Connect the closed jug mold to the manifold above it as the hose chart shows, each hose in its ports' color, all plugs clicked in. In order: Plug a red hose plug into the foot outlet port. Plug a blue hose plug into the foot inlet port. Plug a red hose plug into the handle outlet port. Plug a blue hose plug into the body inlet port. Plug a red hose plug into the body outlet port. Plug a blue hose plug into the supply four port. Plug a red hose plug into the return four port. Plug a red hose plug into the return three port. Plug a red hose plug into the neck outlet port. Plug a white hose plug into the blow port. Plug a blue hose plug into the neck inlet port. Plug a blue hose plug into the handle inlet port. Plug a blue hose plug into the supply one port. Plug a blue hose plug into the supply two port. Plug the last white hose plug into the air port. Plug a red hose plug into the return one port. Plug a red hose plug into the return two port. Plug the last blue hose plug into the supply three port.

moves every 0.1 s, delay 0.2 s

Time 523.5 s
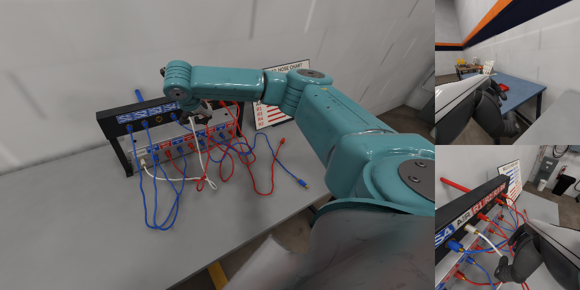C542 R476595376455587518580531551016t517525606i517569608m506543574e548550345 L352597218472571565596525514017t517475606i517430607m506456574e434590136 E458542

R479518479495485510500e505530494
R479517479495485511500e507531492
R482516480496485512500e509534489
R486514481497486512500e512535486
R490511485499487513500e514534484
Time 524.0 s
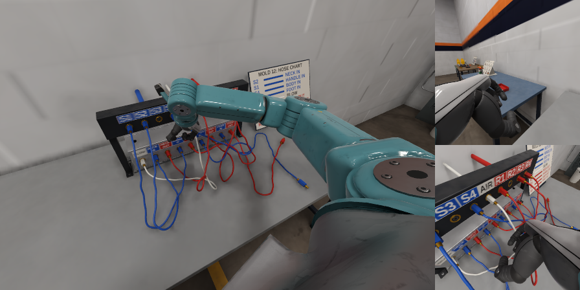C542 R465603364437578496556549567016t517525606i517569608m506543574e551566341 L352597218472571565596525514017t517475606i517430607m506456574e434590136 E458542

R495508489500489513500e516531483
R500506492502491512500e517528483
R504504496503494510500e517524482
R506503499503495508500e516521482
R508502501504497507500e515517484
